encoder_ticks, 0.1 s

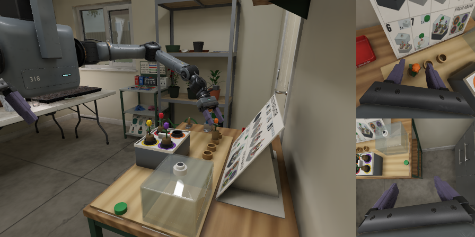R joints 35 94 -12 141 -75 7 -43, 382 -334 287, 44 21 -87, 16 -98 -15, 94. L joints 95 54 -118 80 -24 11 -91, 683 335 124, 56 -38 -73, -56 -83 0, 55. Torso joints 552. Base. Camera 850 -554 436, -36 88 -32, 93 38 0
2444,3121,1913,3654,1195,2130,1554,94,3131,2666,705,2954,1778,2168,1012,55,552,0,0,2048

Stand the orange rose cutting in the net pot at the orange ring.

2446,3115,1919,3653,1186,2132,1554,94,3086,2651,704,2923,1820,2177,1001,55,550,0,0,2048
